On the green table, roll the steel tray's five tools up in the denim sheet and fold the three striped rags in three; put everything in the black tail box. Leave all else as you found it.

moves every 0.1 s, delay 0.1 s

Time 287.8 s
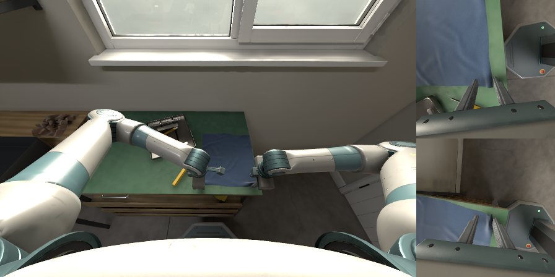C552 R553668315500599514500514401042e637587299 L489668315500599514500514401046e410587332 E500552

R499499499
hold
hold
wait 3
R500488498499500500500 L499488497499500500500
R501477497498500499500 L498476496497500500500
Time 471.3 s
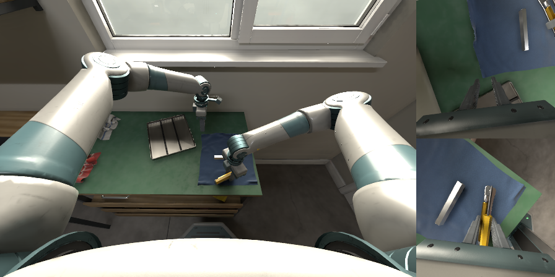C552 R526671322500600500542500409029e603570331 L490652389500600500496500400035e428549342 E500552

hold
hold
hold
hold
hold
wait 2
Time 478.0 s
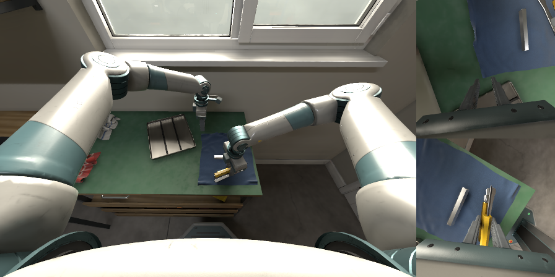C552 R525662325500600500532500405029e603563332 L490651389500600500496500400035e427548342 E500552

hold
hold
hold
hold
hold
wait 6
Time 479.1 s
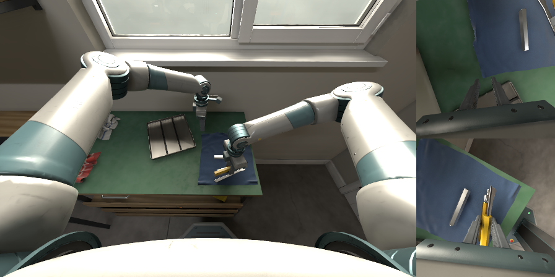C552 R525661326500600500531500405029e603563332 L490651389500600500496500400035e427548342 E500552

hold
hold
hold
hold
hold
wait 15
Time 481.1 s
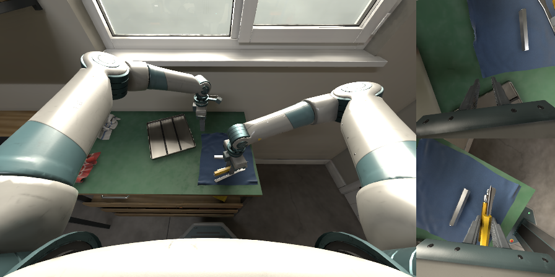C552 R525661326500600500531500405029e603563332 L490651389500600500496500400035e427548342 E500552

hold
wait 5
R499499503501503500500
R499499507501506500500
R499499511500510500500
R499499514500513500500
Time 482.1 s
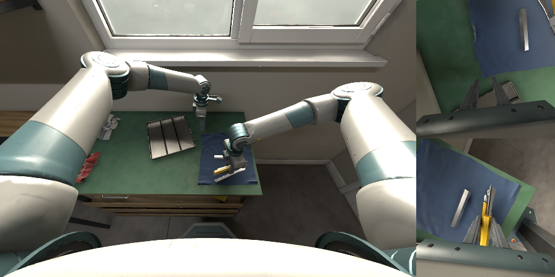C552 R525661328500600500526500403029e603563332 L490651389500600500496500400035e427548342 E500552

R499500516500514500500
R498500517500515500500
R498502516501514500500
R497504516501512500500
R497509514501510500500
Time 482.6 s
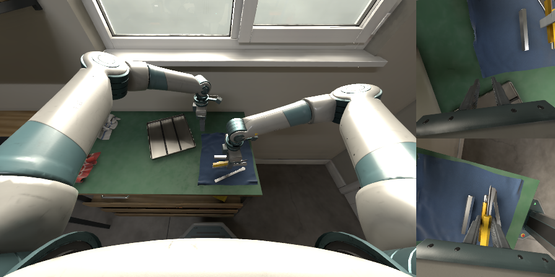C552 R524662334500600500508500400029e603564332 L490651389500600500496500400035e427548342 E500552

R497514512500509500500
R498516508
R499515504
R499512500e497507500
R499510499e497503501
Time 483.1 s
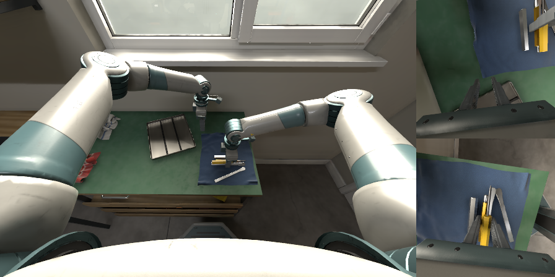C552 R523668339500600500498500400029e602568332 L490651389500600500496500400035e427548342 E500552

Re497502501
hold
hold
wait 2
R500499499500500500510
R500499499500500500508
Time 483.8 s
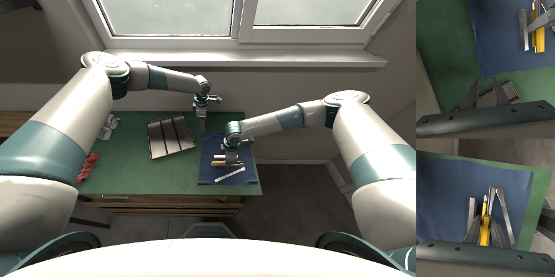C552 R523670339500600500498500400029e601569332 L490651389500600500496500400035e427548342 E500552

hold
hold
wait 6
R500493499
R500488498
R500481499
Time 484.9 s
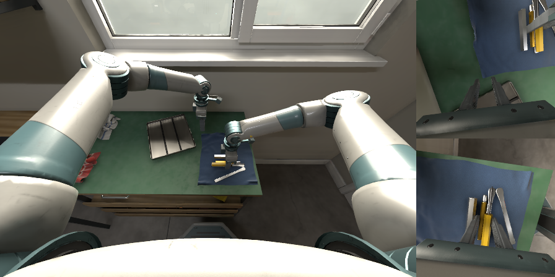C552 R523670339500600500498500400037e601568332 L490651389500600500496500400035e427548342 E500552

R500478498500500500505
R500479499
R499482500500500500533
R495486506
R492489512500500500514
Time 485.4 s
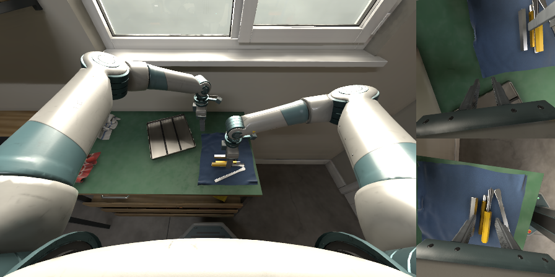C552 R524662339500600500498500400072e603565332 L490651389500600500496500400035e427548342 E500552

R491495513
R492500509
R495505504
R497507501
hold
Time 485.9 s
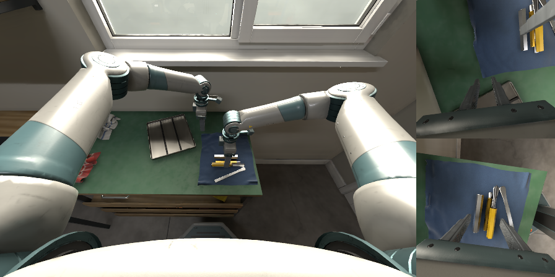C552 R521661343500600500498500400086e600564334 L490651389500600500496500400035e428548342 E500552

hold
hold
hold
R500504499
R501509500500500500497
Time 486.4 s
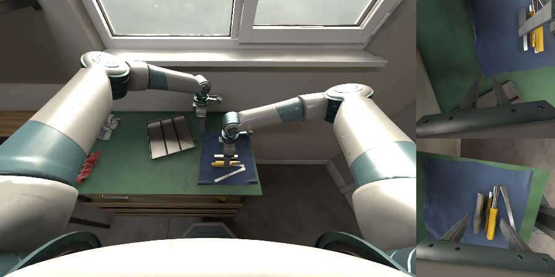C552 R521662343500600500498500400086e599565334 L490651389500600500496500400035e427548342 E500552

R501513500
R501514500
R501514500e496508500
R501513500e497506500
R501509499
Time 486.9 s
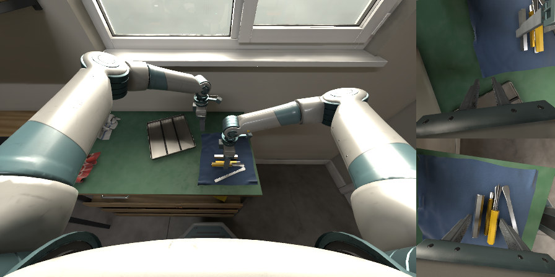C552 R521669343500600500498500400083e599568333 L490651389500600500496500400035e427548342 E500552

R500505499500499500500
hold
hold
hold
R500499498500500500496
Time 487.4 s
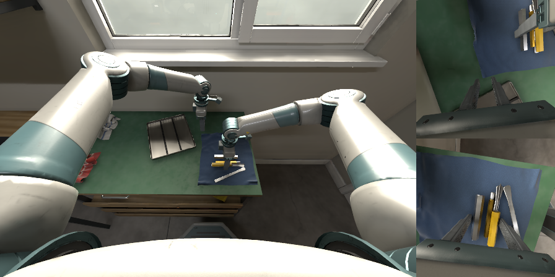C552 R521670343500600500499500400083e598569333 L490651389500600500496500400035e427549342 E500552

R500499498500500500492
hold
R500499498500500500496
R500499497
R500499497501500500497
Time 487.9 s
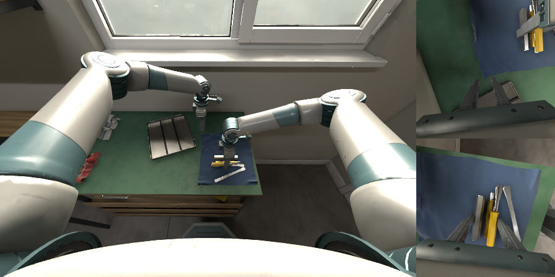C552 R521670343500600500499500400071e599569333 L490651389500600500496500400035e427549342 E500552

hold
R500499498500500500496
R500499498
R499499498500500500496
R499499497
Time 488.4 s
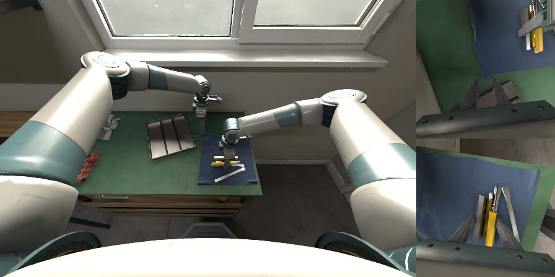C552 R521670342500600500499500400060e599569333 L490651389500600500496500400035e427549342 E500552

hold
hold
hold
hold
R500492498500500500510
R500485498
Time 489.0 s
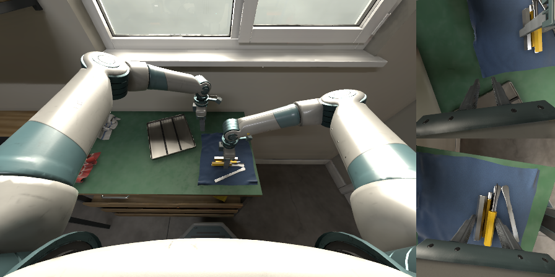C552 R521670342500600500499500400065e599569333 L490651389500600500496500400035e427549342 E500552

R500476498
R501473496500499499488
R502476492500494499500
R504482486500488499487
R507488476500483500500
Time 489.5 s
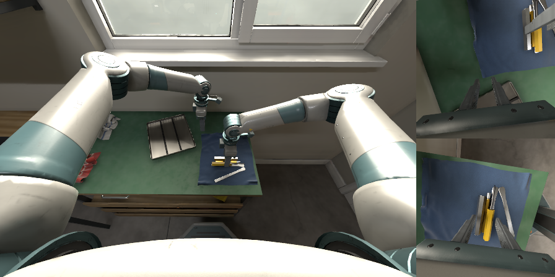C552 R522662341500600500501500400058e600564333 L490651389500600500496500400035e427549342 E500552

R510492468499479500489
R510496465499479500500e507494497
R509502466499480499495
R506511472500483499500
R504520478500485500500
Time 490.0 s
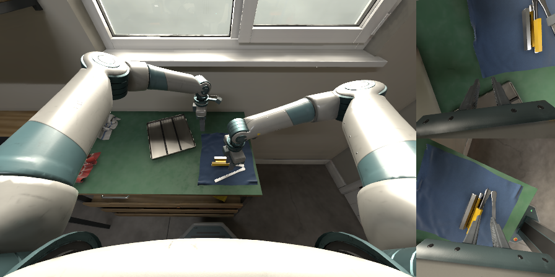C552 R525660329500600500530500405028e604562332 L490651389500600500496500400035e427549342 E500552

R502524486500490500500
R501524492
R501519497
R500515498
hold
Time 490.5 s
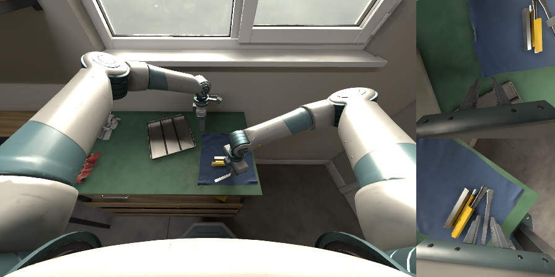C552 R526668324500600500540500408028e603567331 L490651389500600500496500400035e427549342 E500552

hold
R500501499
hold
hold
hold
R499499499500500500495
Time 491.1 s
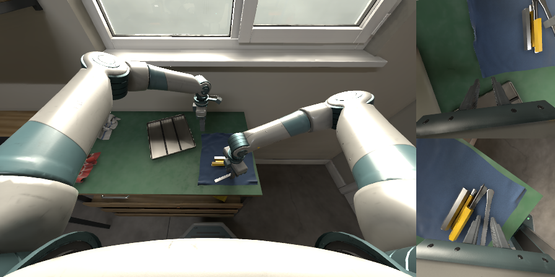C552 R527671324500600500540500408028e603569331 L490651389500600500496500400035e427549342 E500552

hold
R499499499500500500495
hold
R500499499500500500495
hold
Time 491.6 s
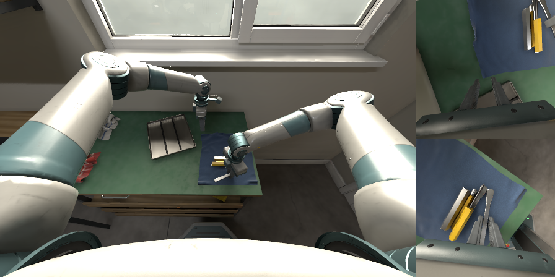C552 R526671324500600500540500408018e603569331 L490651389500600500496500400035e427549342 E500552

R500499499500500500495
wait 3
R499493500
R499486500
R499479501
R499476502500501500500
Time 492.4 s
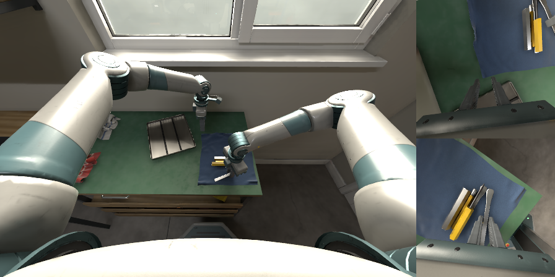C552 R526669324500600500540500408017e604568331 L490651389500600500496500400035e427549342 E500552

R499477506500507500500
R498480512500513500500e500485502
R497484519500518500500e500488502
R496487525500520500500
R496491528500520500500
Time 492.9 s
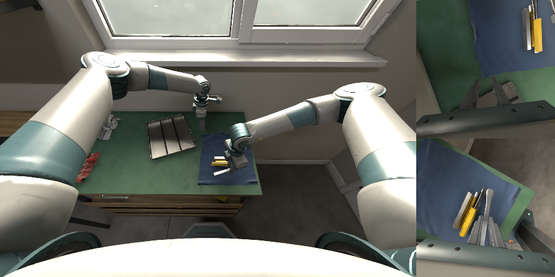C552 R526661328500600500529500404017e604562332 L490651389500600500496500400035e427549342 E500552

R496495528501519500500
R496500525501516500500
R496504521501512500500
R497506516500508500500
R497506512500506500500
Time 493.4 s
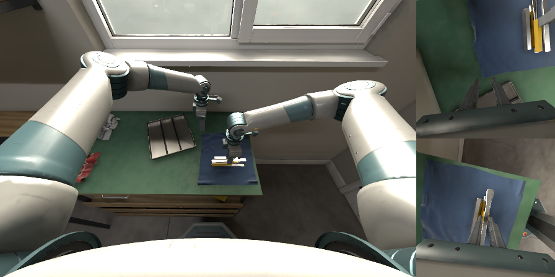C552 R525659339500600500505500400017e603562332 L490651389500600500496500400035e427548342 E500552

R498504507
hold
hold
hold
R499500500
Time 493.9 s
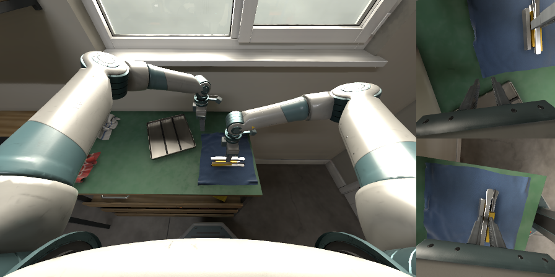C552 R524661342500600500499500400017e602563333 L490651389500600500496500400035e427548342 E500552

R500502501
R500503501
R500503501
R500503501
R499503501
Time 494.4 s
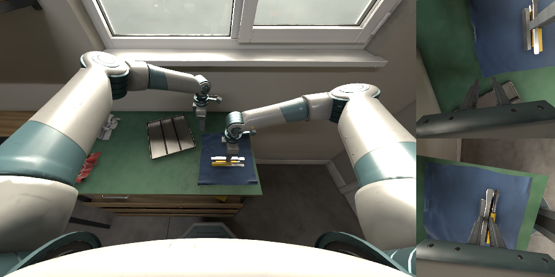C552 R524663343500600500499500400017e602564333 L490651389500600500496500400035e427548342 E500552

R500502501
R500501500
hold
hold
hold
R499499499500500500510
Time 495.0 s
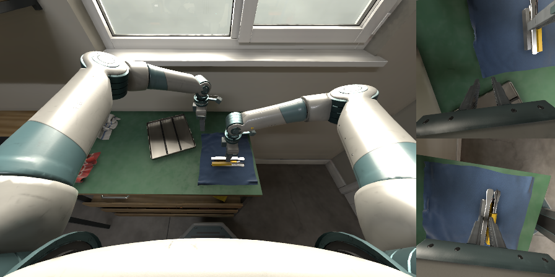C552 R524664344500600500499500400017e602565332 L490651389500600500496500400035e427548342 E500552

R499499499500500500508
hold
hold
hold
hold
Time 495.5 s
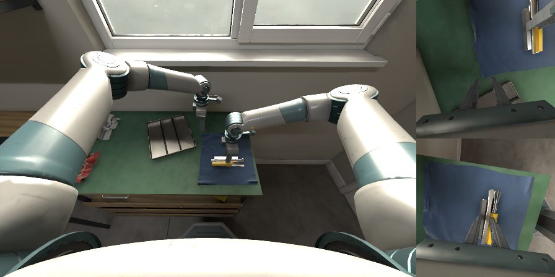C552 R524664344500600500499500400025e602565333 L490651389500600500496500400035e427548342 E500552

hold
hold
R500492499 L497496487
R500484499 L495493473500500500497
R501479499 L492492454e477480496
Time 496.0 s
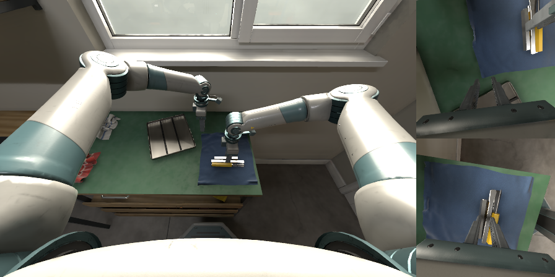C552 R524663343500600500499500400025e602565332 L490651387500600500496500400035e427548341 E500552

R504478496501500500503 L491492440500500500500
R514483490 L492495430500499500500
R526488483 L494498425
R539493474e537492480 L495501424499498500500e487489496
R547496467500500500503e546494474 L496504423e494491498
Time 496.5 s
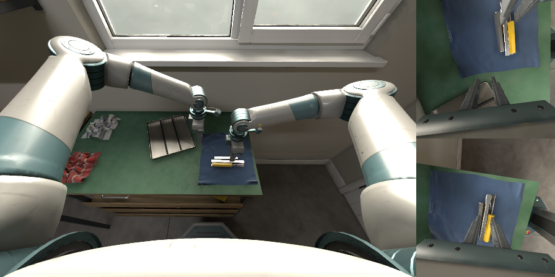C552 R531656339500600501499501400028e611560329 L487649359500600501497501400032e416539339 E500552

R549497462e548496469 L497505425499498501500
R546499459e545498468 L498507426
R538504460 L501512429499499500500
R530510462 L503519433
R522517466 L506526441
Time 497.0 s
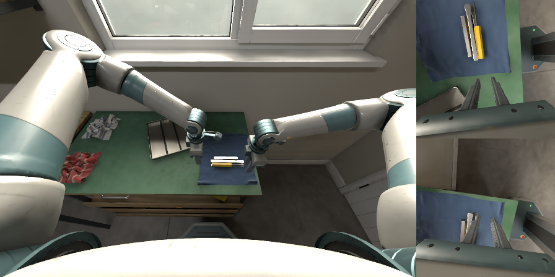C552 R548656326500600501500501400031e625559319 L487653333500600501499501400032e416537340 E500552

R516520470 L508530450
R510520475 L509528462
R506516481 L508523471
R503510488500499500500 L505514482
hold
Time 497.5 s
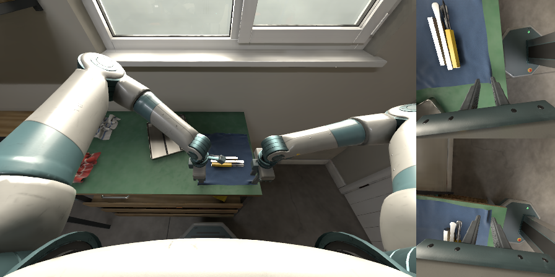C552 R553664316500600501500501400031e632565312 L490664316500600500500500400032e423549342 E500552

hold
hold
hold
R499505499 L499505499
R499511499 L499511499
R499516499 L499516498
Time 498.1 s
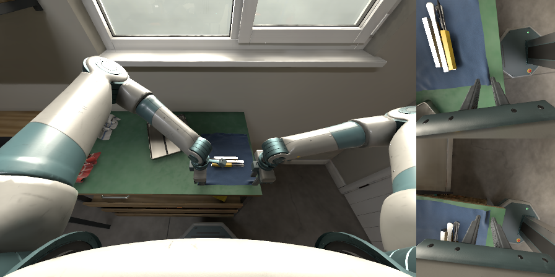C552 R554666315500600500500500400031e632567312 L490666314500600500500500400032e425553342 E500552

R499517499e496509502 L499517498
R500512499 L499513498
hold
hold
R499500499
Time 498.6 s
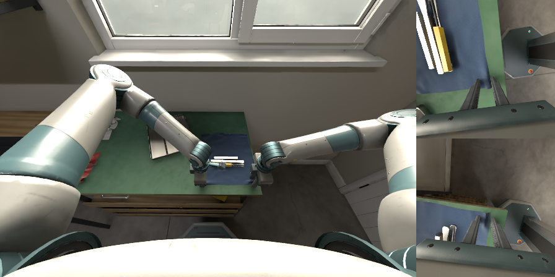C552 R554671315500600500500500400031e631569312 L490671314500600500499500400032e425557342 E500552

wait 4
L499500499
R499500499 L499501499
R499501499 L499502499
R499502499500500500496 L499502499500500500496
R499502500 L499503500
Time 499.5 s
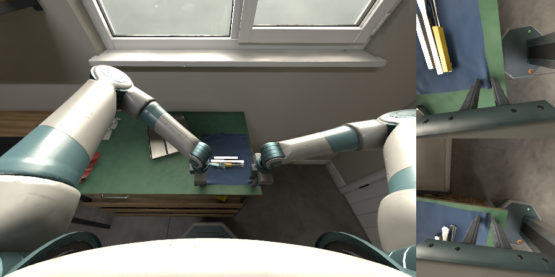C552 R554671315500600501500501400031e631570312 L490671314500600500499500400032e425557342 E500552

R499503501500500500493 L499502500500500500495
R499502501
R499502501499500500495 L499502500499500500495
R499501501 L499501501
R499501501499500500496 L499502501499500500495
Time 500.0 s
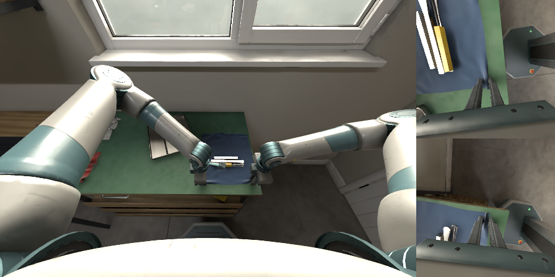C552 R554671316500600501500501400018e631570312 L491671315500600501499501400018e425557342 E500552

R499501502
R499501501500500500493 L499501501500500500493
R499501501500500500493 L499501501500500500493
R500501500500500500495
hold
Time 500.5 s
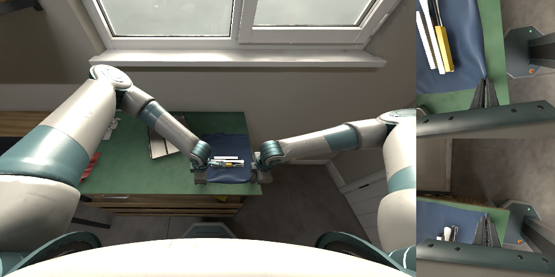C552 R554671317500600500500500400002e631569313 L491671316500600500499500400005e425557342 E500552

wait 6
R500502500
L499502500
hold
R500501500 L499501500
hold
hold
hold
hold
hold
R500502500
hold
L499502500
R500501500
hold
L499501500
hold
R500502500
hold
R500501500
hold
hold
L499502500
hold
R500502500 L499501500
hold
hold
R500501500
hold
L499502500
hold
L499501500
R500502500
hold
hold
R500501500
L499502500
hold
hold
L499501500
R500502500
hold
hold
R500501500
hold
hold
R500496501498501499500 L499496501498499500500
